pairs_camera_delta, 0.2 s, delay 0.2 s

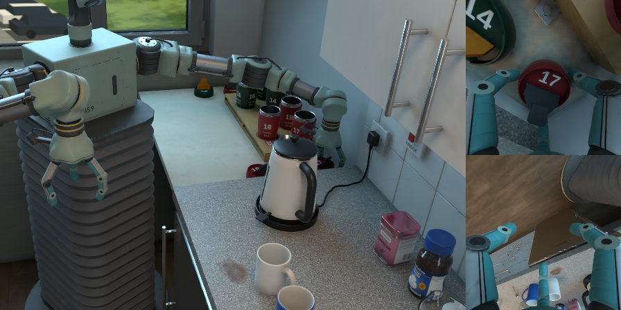R -350 77 1205, -7 86 51, 68 -34 65, 96, tips 0 -57 147, 48 28 147, -48 28 147. L 311 38 1859, -6 86 51, -4 -52 86, 83, tips 0 53 147, 44 -25 147, -39 -23 146. Base. Camera 1827, 6 -86 -51

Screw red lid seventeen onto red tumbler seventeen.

R: position x=+0 y=+0 z=+0 rotation rx=-0.1 ry=+0.0 rz=-0.1 grip=+1 thumb thumb_x=+0 thumb_y=+0 thumb_z=+0 index index_x=+0 index_y=+0 index_z=+0 middle middle_x=+0 middle_y=+0 middle_z=+0 | L: position x=+0 y=-20 z=-11 rotation rx=+0.0 ry=-0.4 rz=-0.2 grip=-20 thumb thumb_x=+0 thumb_y=-34 thumb_z=-8 index index_x=-40 index_y=+23 index_z=-15 middle middle_x=+37 middle_y=+21 middle_z=-16 | base forward=+0 left=+0 turn_left=+0.0
